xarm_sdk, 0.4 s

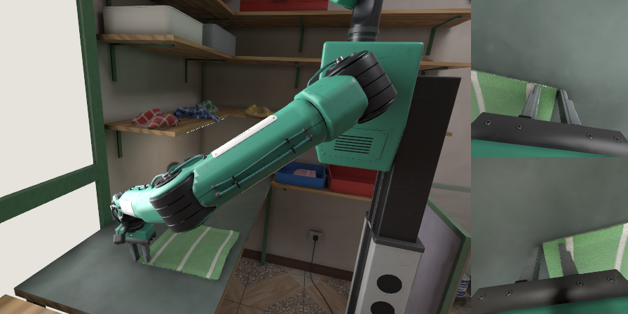R 640 -33 815, -10 10 -99, -99 2 10, 31. L 630 220 815, -9 -10 -99, 99 7 -10, 31. Base. Camera 141 830 1387, 28 -92 -28, -95 -30 5
right.set_servo_cartesian([640.0, -33.5, 815.4, 174.1, 5.8, -91.9])
right.set_gripper_position(237)
left.set_servo_cartesian([630.1, 219.6, 815.3, -174.3, 5.6, 94.6])
left.set_gripper_position(237)
base.move(0.0, 0.0, 0.0)

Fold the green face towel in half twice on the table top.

right.set_servo_cartesian([639.7, -33.4, 811.4, 174.0, 5.8, -91.9])
left.set_servo_cartesian([629.6, 219.5, 811.2, -174.2, 5.6, 94.7])
left.set_gripper_position(239)
